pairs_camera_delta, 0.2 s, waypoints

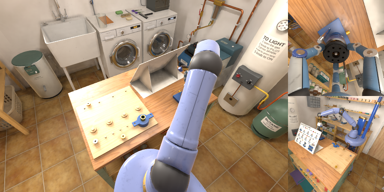R 294 -76 884, -1 66 75, 48 -65 58, 65, tips 0 -40 146, 36 20 146, -35 20 146. Base. Head -29 49. Camera 754, 0 -66 -75

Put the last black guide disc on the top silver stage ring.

position x=+0 y=+9 z=+10 rotation rx=+0.2 ry=+0.0 rz=-0.4 grip=-15 thumb thumb_x=+0 thumb_y=+9 thumb_z=-2 index index_x=-11 index_y=-7 index_z=-3 middle middle_x=+10 middle_y=-6 middle_z=-2 | base forward=+0 left=+0 turn_left=+0.0
